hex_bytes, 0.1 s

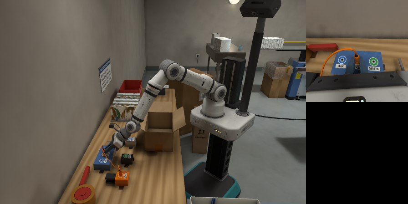R -281 770 966, -73 67 -8, -9 1 100, 13. Base. Camera 841, 0 43 90, 100 1 0

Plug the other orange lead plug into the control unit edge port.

8487FB7C97FD815804FF3800800800
